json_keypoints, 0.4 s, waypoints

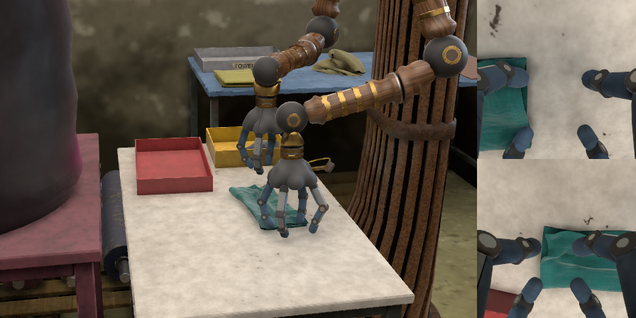R 358 153 92, 0 0 -100, 41 91 0, 59, tips 0 -39 179, 39 0 179, 0 39 179, -39 0 179. L 316 429 29, -3 13 -99, -87 49 9, 93, tips 0 55 179, 57 0 179, 0 -58 179, -54 0 179. Base. Camera 603 2006 808, -8 -93 -35, -100 9 1
{"right": {"points": [358.2, 153.0, 211.9, 342.1, 117.0, 92.0, 374.4, 188.6, 91.9], "thumb": [0.0, -38.8, 178.6], "index": [38.9, 0.1, 178.7], "middle": [0.1, 39.3, 178.6], "ring": [-39.2, -0.2, 178.8]}, "left": {"points": [319.3, 413.0, 148.0, 266.8, 456.7, 34.2, 365.0, 400.8, 24.0], "thumb": [0.0, 54.6, 178.8], "index": [57.1, -0.4, 178.9], "middle": [-0.1, -58.5, 178.8], "ring": [-54.0, -0.2, 178.9]}, "base": [0.0, 0.0, 0.000]}

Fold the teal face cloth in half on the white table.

{"right": {"points": [358.9, 154.5, 212.2, 342.7, 118.4, 92.2, 375.1, 190.2, 92.1], "thumb": [0.0, -38.7, 178.4], "index": [39.1, 0.0, 178.6], "middle": [0.1, 38.8, 178.6], "ring": [-38.6, -0.2, 178.8]}, "left": {"points": [319.8, 411.3, 167.4, 267.8, 454.8, 53.3, 366.0, 399.0, 43.6], "thumb": [0.0, 53.0, 178.8], "index": [59.3, 0.3, 179.1], "middle": [-0.3, -58.7, 178.9], "ring": [-53.7, -0.2, 178.9]}}
